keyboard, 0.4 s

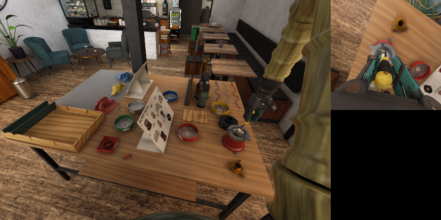R 479 529 568, -1 100 2, -100 -1 2, 31. Base. Head -16 40. Camera 817, 0 64 77, 100 0 0

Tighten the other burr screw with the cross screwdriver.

> a9 w3 e47 x31
